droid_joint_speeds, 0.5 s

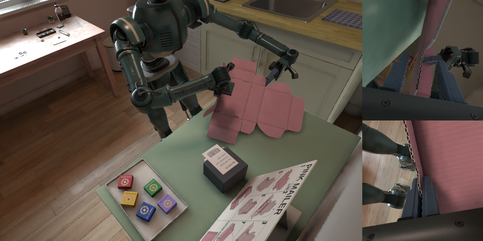R joints 66 27 -67 92 101 -87 -52, 412 -12 108, -34 47 -81, 89 43 -13, 2. L joints 48 45 -51 59 142 -84 6, 517 224 92, -3 -98 -20, 23 -20 95, 40. Torso joints 358. Base. Camera 915 -695 783, -53 46 -71, 70 71 -7

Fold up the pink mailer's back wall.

[0.00, 0.00, 0.00, 0.00, 0.00, 0.00, 0.00, 1.00, -0.06, -0.10, -0.01, 0.15, -0.07, 0.21, 0.06, 0.77, 0.000, 0.000, 0.000, 0.000]
